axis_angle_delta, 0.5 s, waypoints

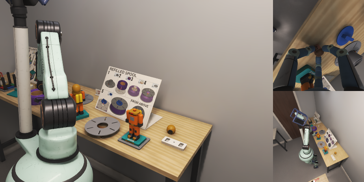R 183 490 878, 32 26 -91, 85 35 39, 26, tips 0 -19 146, 18 10 147, -20 11 146. Base. Camera -342 -753 1550, 65 65 -39, 71 -70 1

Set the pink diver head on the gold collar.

position: 0.0 0.0 1.1; gripper: 1.0; thumb: 0.0 0.6 -0.2; index: -0.9 -0.4 -0.4; middle: 0.8 -0.4 -0.3
